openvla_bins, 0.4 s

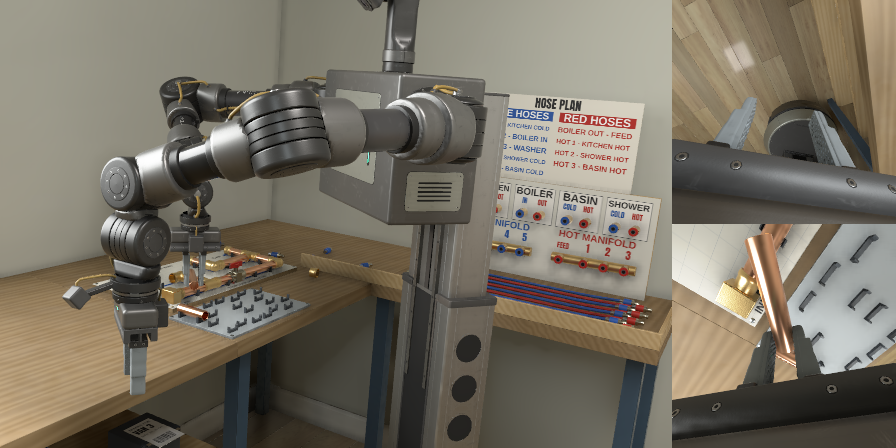R -324 128 1606, -7 98 21, 96 1 29, 20. L -296 223 1034, -7 98 20, -40 -22 89, 60. Base. Camera 542, 7 -98 -20

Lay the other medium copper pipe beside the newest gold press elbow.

87 119 154 123 186 140 0 128 128 128 128 128 128 140 128 128 128
